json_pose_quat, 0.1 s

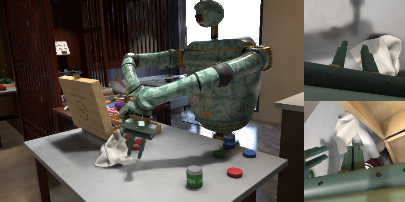R 636 -62 92, 59 28 -76, -15 -88 -44, 2. L 678 92 51, 22 -12 -97, 60 -77 23, 30. Base. Camera 1170 835 437, -61 -77 -21, -78 63 -5
{"right": {"position": [0.636, -0.062, 0.092], "rotation": [0.194, -0.927, 0.143, -0.286], "gripper": 0.002}, "left": {"position": [0.678, 0.092, 0.051], "rotation": [0.094, 0.936, 0.327, 0.087], "gripper": 0.030}, "base": [0.000, 0.000, 0.000]}

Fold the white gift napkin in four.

{"right": {"rotation": [0.194, -0.927, 0.142, -0.287], "gripper": 0.000}, "left": {"position": [0.677, 0.092, 0.051], "rotation": [0.109, 0.910, 0.396, 0.058]}}
